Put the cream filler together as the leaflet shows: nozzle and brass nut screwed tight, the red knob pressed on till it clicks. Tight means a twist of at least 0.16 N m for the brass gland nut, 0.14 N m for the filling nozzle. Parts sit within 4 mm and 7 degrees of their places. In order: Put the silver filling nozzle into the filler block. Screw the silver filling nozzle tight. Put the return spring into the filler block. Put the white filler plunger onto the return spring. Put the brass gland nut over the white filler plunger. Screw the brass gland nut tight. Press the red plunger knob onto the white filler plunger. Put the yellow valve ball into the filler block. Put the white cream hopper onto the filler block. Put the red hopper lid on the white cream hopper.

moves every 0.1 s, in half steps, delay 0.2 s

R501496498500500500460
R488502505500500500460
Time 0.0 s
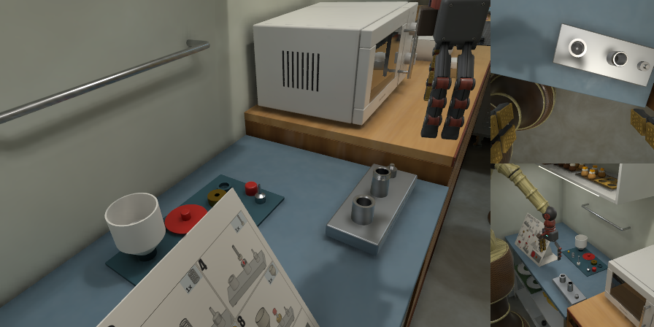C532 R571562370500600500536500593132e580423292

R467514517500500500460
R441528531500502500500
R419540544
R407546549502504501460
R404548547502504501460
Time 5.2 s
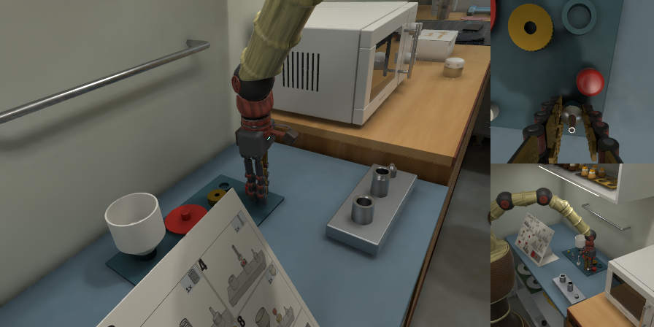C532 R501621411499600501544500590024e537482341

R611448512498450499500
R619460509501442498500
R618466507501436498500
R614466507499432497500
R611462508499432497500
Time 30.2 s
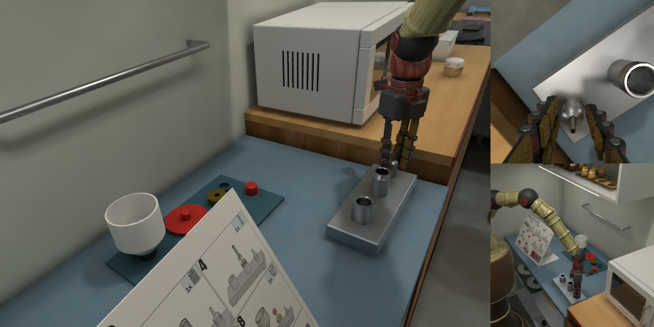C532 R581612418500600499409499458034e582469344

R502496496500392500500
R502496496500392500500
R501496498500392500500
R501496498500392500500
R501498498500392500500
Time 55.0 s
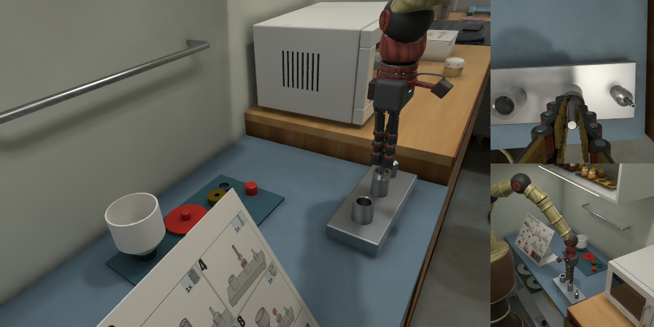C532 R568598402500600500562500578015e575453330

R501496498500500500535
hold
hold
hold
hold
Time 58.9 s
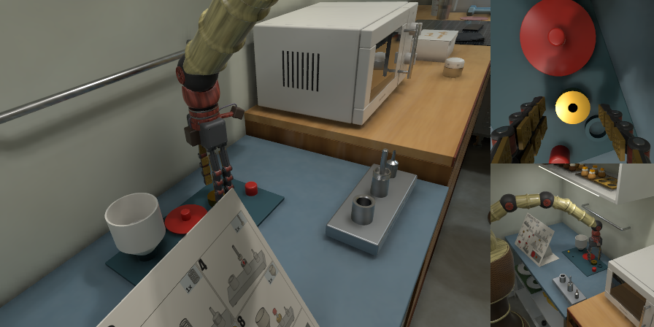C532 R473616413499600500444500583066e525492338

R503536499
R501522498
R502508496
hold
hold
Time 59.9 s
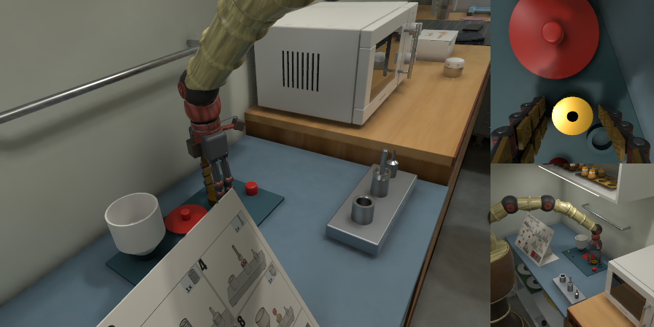C532 R474624413500600500445500584066e524497340

hold
hold
hold
hold
R502492496
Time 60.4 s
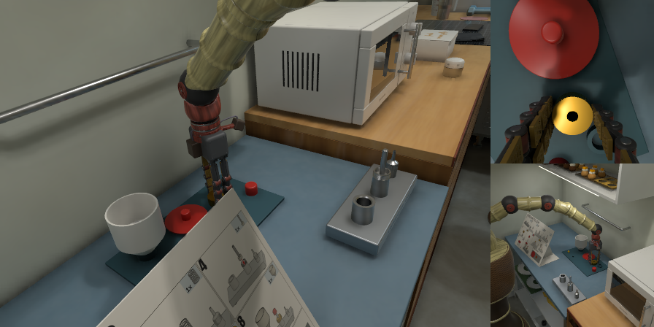C532 R474624413500600500445500584047e524497340

R504478497
R510460498502498501500
R534448495502492501500
R565446488500488500500
R591444486498482499500
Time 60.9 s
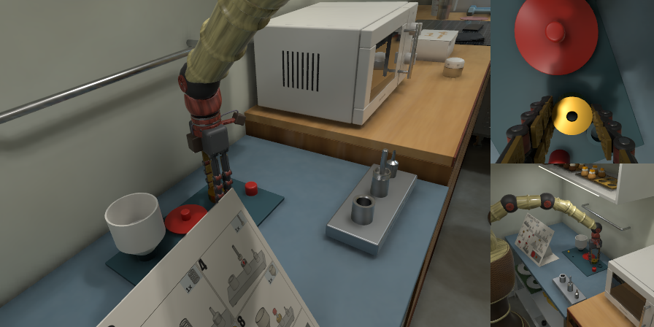C532 R475619413500600501444499583047e524494339

R604442486498476499500
R609444484498472499500
R610448482498470499500
R612452483499468497500
R614456484499466497500
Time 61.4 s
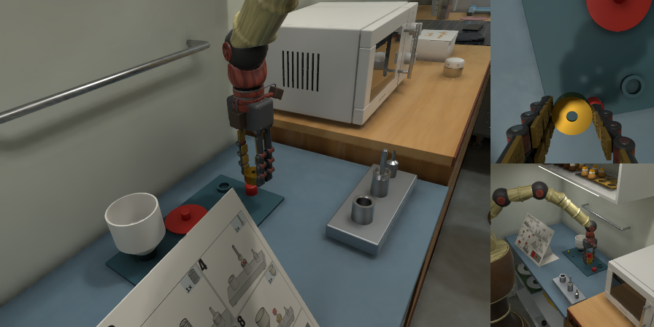C532 R501605409499600501428499569047e538473335

R614454489498464499500
R615452492498464499500
R614450493499466497500
R614452489499468497500
R614452489499470497500
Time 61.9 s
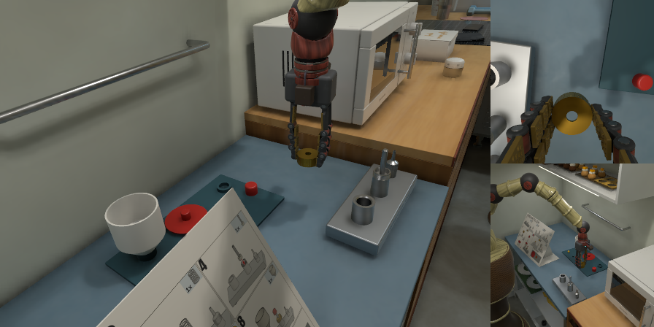C532 R531594406499600500410499543047e556457330

R612454488499472497500
R601462487498478499500
R587470489498482499500
R567480492501488498500
R547494495501492498500
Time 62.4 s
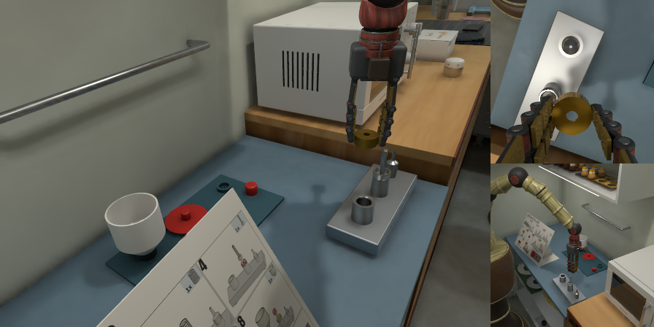C532 R560583403499600500402499519047e571446324

R524510497
R508522497
R501516498
hold
R502494496
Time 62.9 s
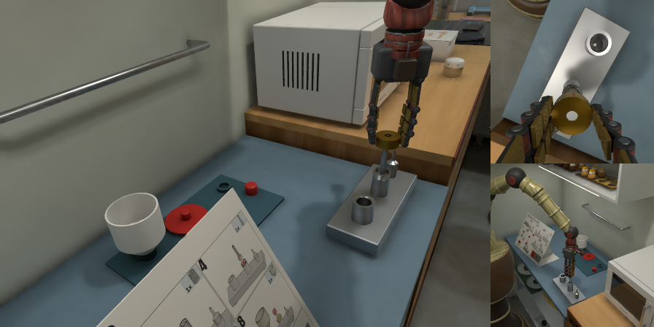C532 R568585402500600500401500514047e576446324

hold
hold
hold
R501498498
R500500500
R500502500
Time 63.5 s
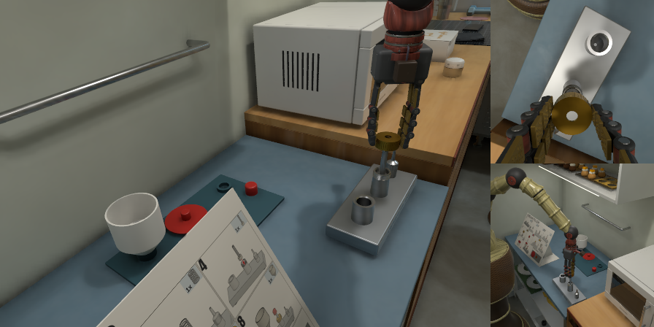C532 R568586402500600500401500514047e576446324

R501504498
R502508496
R502508496
R501506498
R501506498
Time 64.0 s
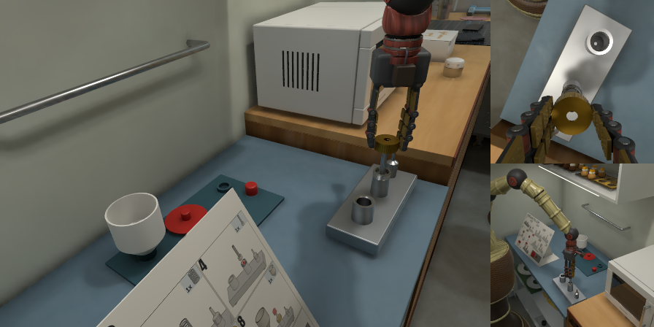C532 R568588402500600500401500514047e576447325

R500506496
R500506496
R501506498
R501506498
R501506498
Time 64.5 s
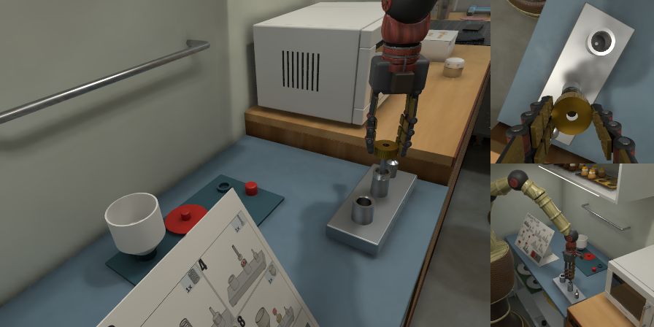C532 R568591402500600500401500514047e576449326

R501506498
R502506496
R502506496
R502508496
R501508498
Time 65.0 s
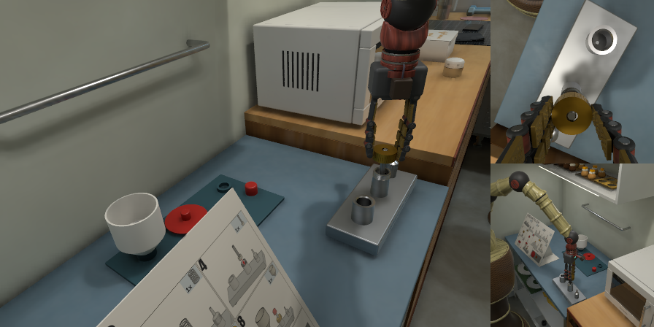C532 R568594402500600500401500514047e576450328

R501506498
R502506496
R502506496
R502506496
R501506498
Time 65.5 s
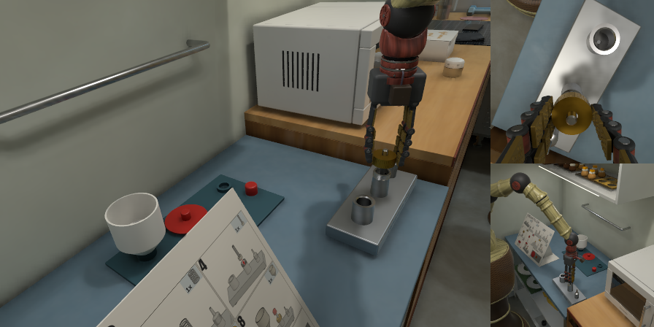C532 R568597402500600500401500514047e576452329

R499506497
R499506497
R501506498
R502508496
R501506498
